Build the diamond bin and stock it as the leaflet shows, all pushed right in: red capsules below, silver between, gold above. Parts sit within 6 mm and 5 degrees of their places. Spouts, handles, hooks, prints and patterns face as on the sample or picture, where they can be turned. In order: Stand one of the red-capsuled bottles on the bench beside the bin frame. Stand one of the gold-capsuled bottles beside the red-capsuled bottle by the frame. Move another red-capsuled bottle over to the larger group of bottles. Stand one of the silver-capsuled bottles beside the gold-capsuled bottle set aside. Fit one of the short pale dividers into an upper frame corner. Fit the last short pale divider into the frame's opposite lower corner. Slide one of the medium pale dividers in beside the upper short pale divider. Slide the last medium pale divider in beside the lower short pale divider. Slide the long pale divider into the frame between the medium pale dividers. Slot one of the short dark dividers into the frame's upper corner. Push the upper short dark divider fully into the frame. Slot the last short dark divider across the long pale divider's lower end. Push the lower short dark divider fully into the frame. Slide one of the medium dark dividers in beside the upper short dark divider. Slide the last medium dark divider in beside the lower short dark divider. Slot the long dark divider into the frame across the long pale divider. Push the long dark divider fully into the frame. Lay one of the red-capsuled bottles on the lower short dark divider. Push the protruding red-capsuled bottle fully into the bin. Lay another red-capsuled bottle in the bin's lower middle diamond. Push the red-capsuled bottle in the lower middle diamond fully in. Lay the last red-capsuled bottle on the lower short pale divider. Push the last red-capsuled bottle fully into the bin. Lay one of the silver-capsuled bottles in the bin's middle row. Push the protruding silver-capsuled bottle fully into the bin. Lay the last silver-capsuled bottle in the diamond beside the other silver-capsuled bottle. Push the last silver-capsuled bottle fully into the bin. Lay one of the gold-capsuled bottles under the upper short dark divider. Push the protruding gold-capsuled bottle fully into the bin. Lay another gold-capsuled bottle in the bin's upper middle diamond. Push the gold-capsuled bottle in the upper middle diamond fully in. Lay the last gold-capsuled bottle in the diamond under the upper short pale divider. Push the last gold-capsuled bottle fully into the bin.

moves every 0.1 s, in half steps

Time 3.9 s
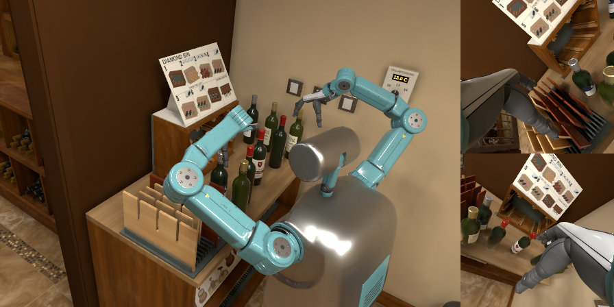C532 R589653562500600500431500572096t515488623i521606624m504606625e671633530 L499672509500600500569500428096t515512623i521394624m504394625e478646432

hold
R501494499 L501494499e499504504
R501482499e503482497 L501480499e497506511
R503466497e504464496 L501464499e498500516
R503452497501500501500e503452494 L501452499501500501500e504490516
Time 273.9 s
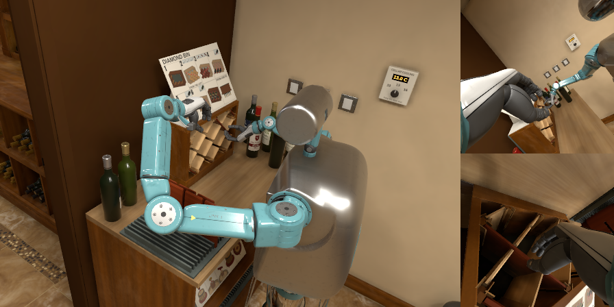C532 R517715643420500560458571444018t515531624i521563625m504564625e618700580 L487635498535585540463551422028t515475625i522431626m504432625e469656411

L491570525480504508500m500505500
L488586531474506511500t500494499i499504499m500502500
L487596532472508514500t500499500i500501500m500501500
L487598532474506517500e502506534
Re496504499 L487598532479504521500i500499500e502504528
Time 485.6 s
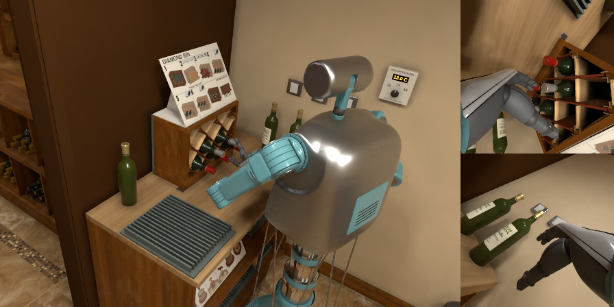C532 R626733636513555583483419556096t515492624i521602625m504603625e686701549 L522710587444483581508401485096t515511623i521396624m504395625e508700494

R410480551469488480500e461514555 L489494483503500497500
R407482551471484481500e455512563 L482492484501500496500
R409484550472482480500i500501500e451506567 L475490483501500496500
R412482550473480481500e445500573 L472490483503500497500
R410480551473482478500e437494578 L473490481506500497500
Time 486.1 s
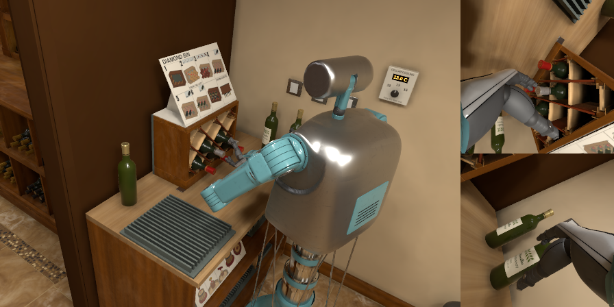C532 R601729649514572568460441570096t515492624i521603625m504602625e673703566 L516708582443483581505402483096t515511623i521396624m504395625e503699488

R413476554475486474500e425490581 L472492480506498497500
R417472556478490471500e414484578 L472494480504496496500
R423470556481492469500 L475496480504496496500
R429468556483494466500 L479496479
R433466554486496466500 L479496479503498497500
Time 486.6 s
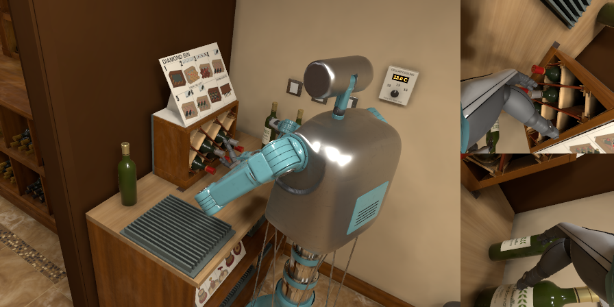C532 R581721664532577556441470575096t515492624i521603625m504602625e648699586 L509706576441482579502402479096t515511623i521396624m504395625e499698481

R437464553489498466500 L482494481
R441464552491500465500 L485494484503500497500
R446466550491502465500 L489496486503500497500
R453472549493502467500 L490498487
R474488545496500476500 L490498490
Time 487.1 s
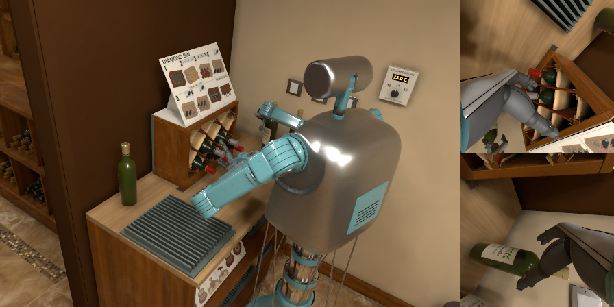C532 R567712677556567549436496577096t515492624i521603625m504602625e619684596 L506705572440482578500403477096t515511623i521396624m504395625e495696476

R495504538497500483500 L493498493501498499500
R505508523 L497498494
L499498499500500500500
hold
hold
R501502501
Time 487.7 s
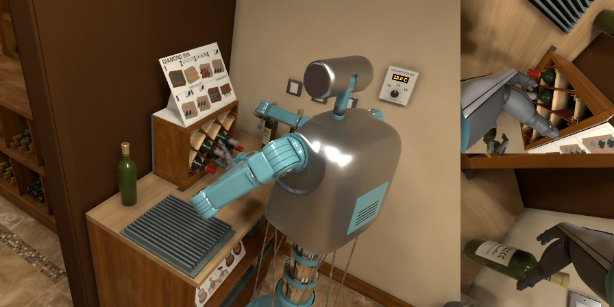C532 R567713681559564549436500577096t515492624i521603625m504602625e613679597 L505705571439482578500403477096t515511623i521396624m504395625e495696475

hold
hold
hold
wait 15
R511514511
R522526523499498499500
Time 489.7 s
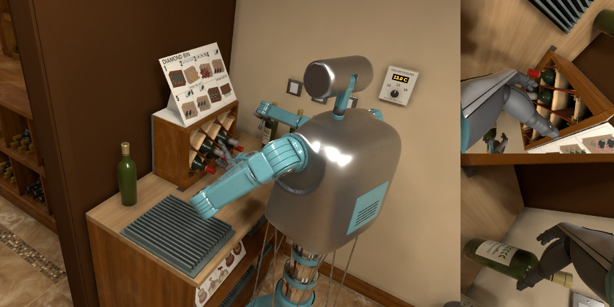C532 R569715683559564549436500577096t515492624i521603625m504602625e613679597 L505705571439482577500403477096t515511623i521396624m504395625e495696475

R531534529
R532536530
R534538529
R535536527
R534534526
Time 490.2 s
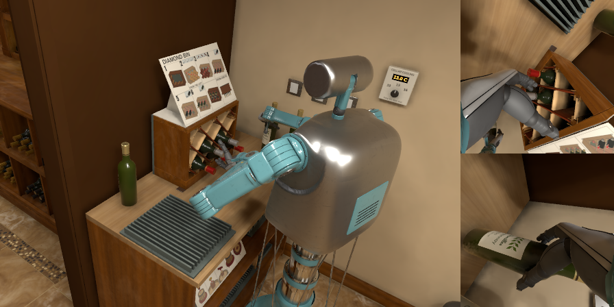C532 R578725690559564549436501577096t515492624i521603625m504602625e615678598 L505705571439482578500403477096t515511623i521396624m504395625e495696475

R529530524
R517518514
hold
hold
Rt500501500
Rt500505500i500497500m500495500
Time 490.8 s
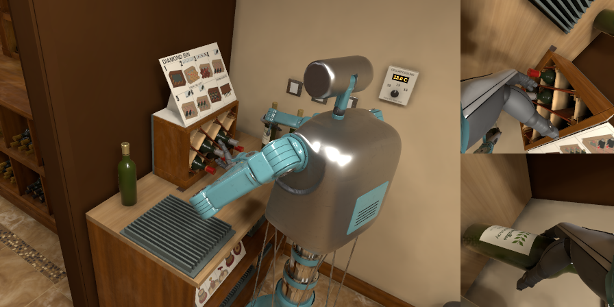C532 R581728693559564549436500577095t515492624i521603625m504602625e614677598 L505705571439482578500403477096t515511623i521396624m504395625e495696475

Rt500505500
Rt500505500i500496500
Rt500505500i500496500m500495500
Rt500505500i500495500m500495500
Rt500505500i500496500m500495500
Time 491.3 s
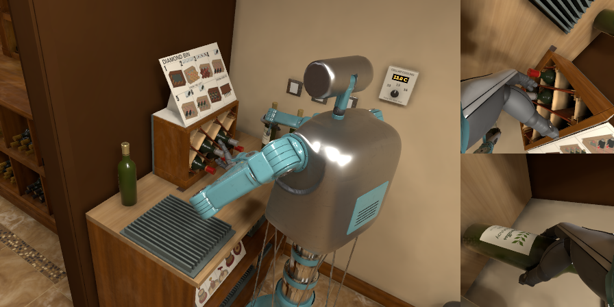C532 R581728693559564549436500577079t515501624i521595626m504594625e614677598 L505705571439482578500403477096t515511623i521396624m504395625e495696475

Rt500505500i500496500m500495500
Rt500505500i500496500m500495500
Rt500505500i500496500m500495500
Rt499500500i500496500m500495500
Rt500499500i500496500m500495500
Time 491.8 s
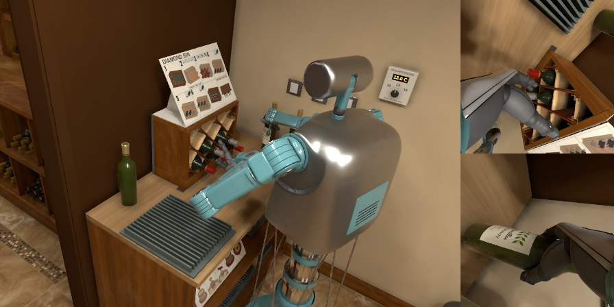C532 R581728693559564549436500577068t515505624i521589626m504586625e614677598 L505705571439482578500403477096t515511623i521396624m504395625e495696475

Ri500496500m500495500
Ri500496500m500495500
Ri500501500m500495500
Ri500501500m500495500
Rt500504500i500498500m500499500
Rt501522499i500486499m500494498
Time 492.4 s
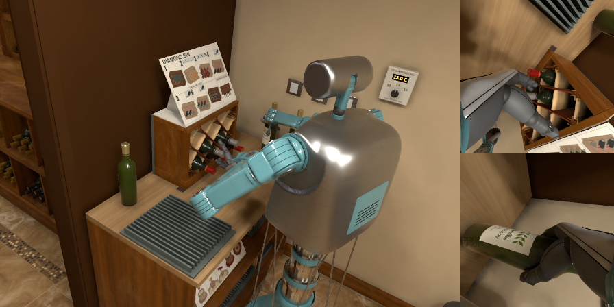C532 R581728693559564549436500577065t515505624i521587625m504581626e614677598 L505705571439482577500403477096t515511623i521396624m504395625e495696475

Rt502538494i499476497m500489497
Rt503544491i499471496m500485496
hold
Rt503543489i500469494m501482495
Rm501482496
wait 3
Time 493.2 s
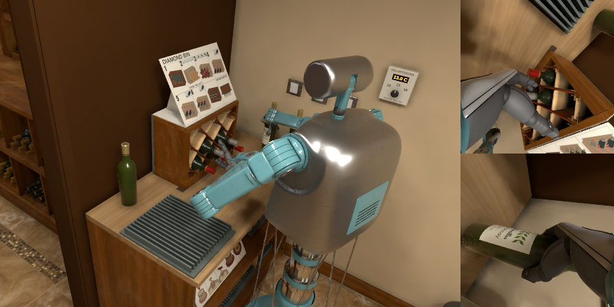C532 R581728693559564549436500577059t515509624i521585625m504580625e614677598 L505705571439482577500403477096t515511623i521396624m504395625e495696475

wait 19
Rt505543489
hold
hold
hold
hold
hold
hold
hold
hold
hold
hold
hold
hold
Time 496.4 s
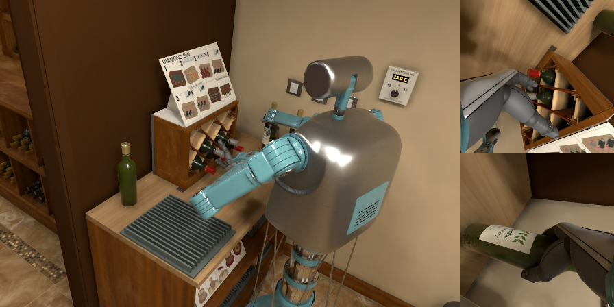C532 R581728693559564549436500577059t516509624i522585625m504579625e614677598 L505705571439482577500403477096t515511623i521396624m504395625e495696475

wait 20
Rt503543490
hold
hold
hold
hold
hold
hold
hold
R499480501
R499460501501502501500
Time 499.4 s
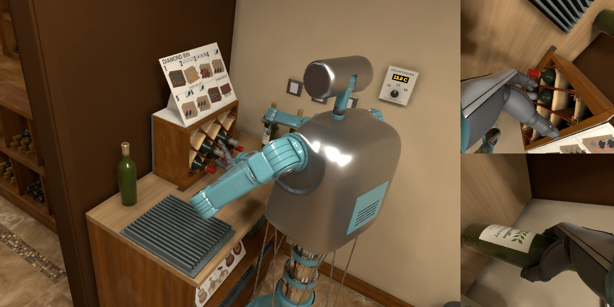C532 R581727693559564549436501577058t518509624i523585625m504578625e615678598 L505705572439482578500403477096t515511623i521396624m504395625e495696475

R496438496503500509500
R487432481501500516500
R479444467503500525500t499542490i497468494m501487496
R472462460502500534500e547528494
R475478454504500538500e548534489
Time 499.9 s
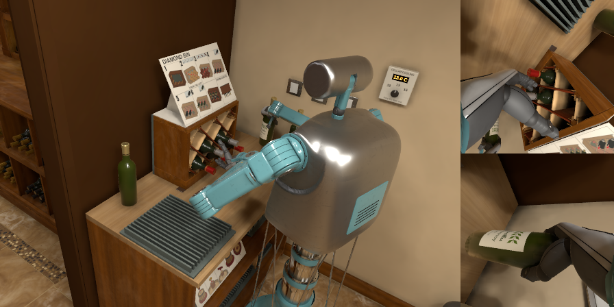C532 R576716686545574550437486577056t517510624i522585625m505576625e626683598 L505705572439482578500403477096t515511623i521396624m504395625e495696475

R478482452507500538500e544536482
R481480452509502538500
R482478450511502540500
R484480449511502540500
R488480448512504538500
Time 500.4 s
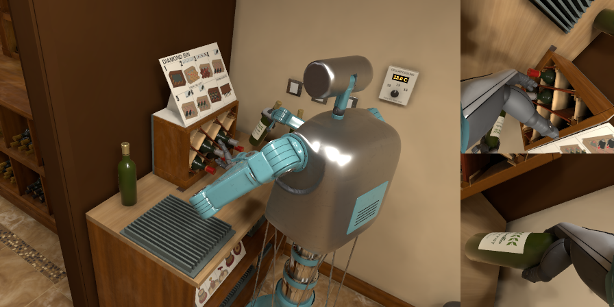C532 R571714673518581556448459575056t514509624i522584625m505576625e637694592 L505705572439482578500403477096t515511623i521396624m504395625e495696475

R491480448514506537500
R491480445515508536500
R494480445517508534500t505543489i498470494
R495480443517508534500
R496480445518510536500
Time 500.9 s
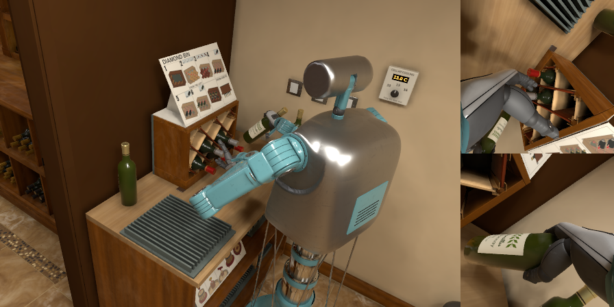C532 R569710660498574567470436571056t511509624i521583626m505576625e642704579 L505705572439482578500403477096t515511623i521396624m504395625e495696475

R496482445518510536500t508544490i498471494
R494484445518510536500e502526448
R492486446518508536500
R491488448517508537500
R488490448517508537500t509544489i499472494
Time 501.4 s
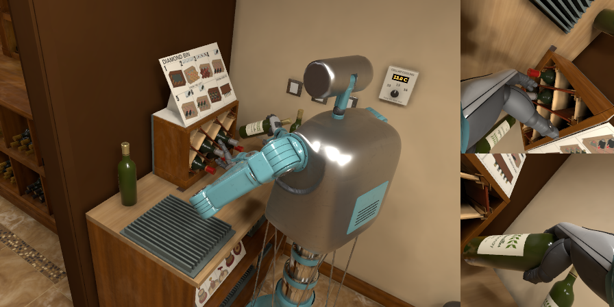C532 R567708646483561578499421561056t511508624i521582626m505576625e642711565 L505705572439482578500403477096t515511623i521396624m504395625e495696475

R486490449517506537500
R485494450515504538500t511545489e495508477
R482496450514504540500e496504493
R481496452514504540500e490500498
R479498456514504540500e482500501
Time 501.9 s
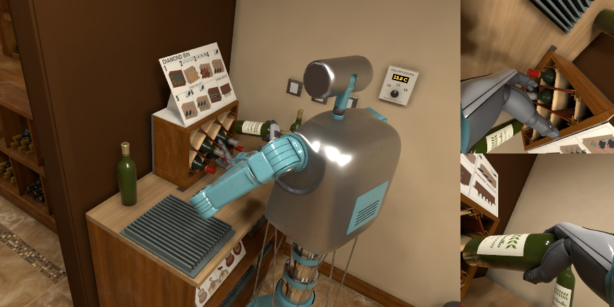C532 R561708634469542585528418551056t511508624i521582625m505576625e640713559 L505705572439482578500403477096t515511623i521396624m504395625e495696475

R475500463514504537500t513545489m500488496e473500498
R466498480510502527500
R462496498507500518500
R476494504
L501500499
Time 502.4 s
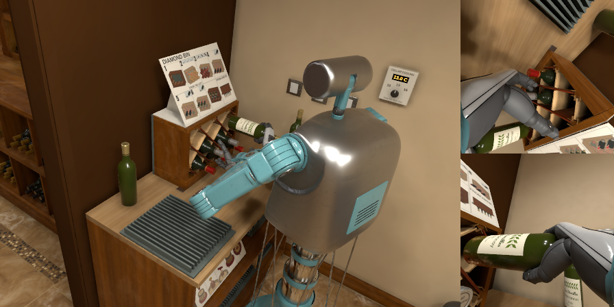C532 R553708631464532588541421546056t512508624i521582625m504576625e631713559 L505705572439482577500403477096t515511623i521396624m504395625e495696475

hold
Rt513545489
hold
hold
hold
Rt514546489
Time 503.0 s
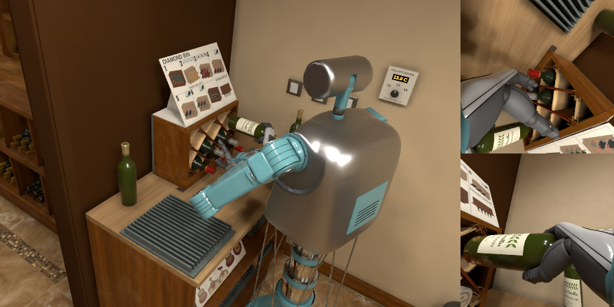C532 R554708631464532588541421546056t513508624i521582625m504576625e631713559 L505705571439482578500403477096t515511623i521396624m504395625e495696475

hold
R501492496
hold
hold
R501496499500500506500
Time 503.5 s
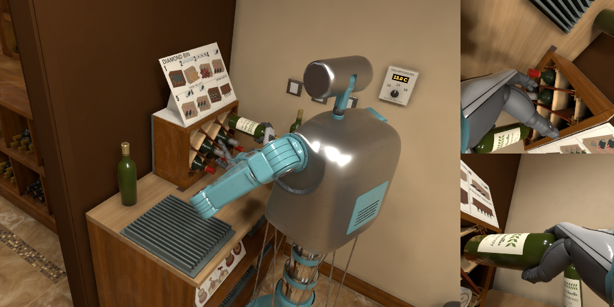C532 R554708631464532588541421546056t514508624i521582625m504575625e632713559 L505705571439482578500403477096t515511623i521396624m504395625e495696475

hold
R500494497501500504500
hold
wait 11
Rt514546488i498472494
hold
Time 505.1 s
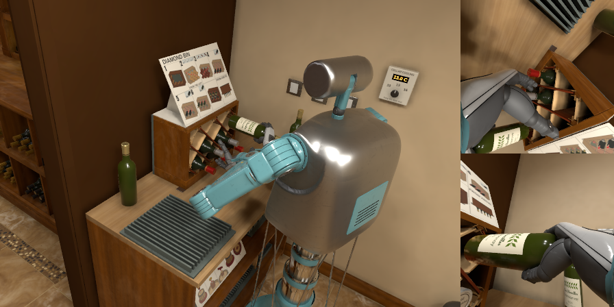C532 R554708631464532588542422546056t515508624i521582625m504575625e632713559 L505705571439482578500403477096t515511623i521396624m504395625e495696475

hold
hold
hold
Rt510546489m500490497
hold
hold
